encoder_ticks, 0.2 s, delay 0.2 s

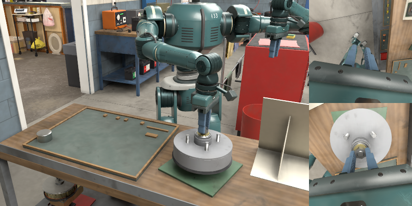R joints 83 13 -82 46 -99 90 163, 618 -138 1021, 0 0 -100, 75 -66 0, 26. L joints 89 72 -63 134 -71 109 98, 299 271 1170, 0 0 -100, 54 -84 0, 22. Torso joints 490. Base. Camera 1386 -431 1444, -91 16 -39, 17 99 0
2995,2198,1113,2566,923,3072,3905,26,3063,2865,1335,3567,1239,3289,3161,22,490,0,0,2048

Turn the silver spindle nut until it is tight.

2993,2196,1111,2561,922,3068,3894,38,3063,2865,1335,3567,1239,3290,3161,22,490,0,0,2048
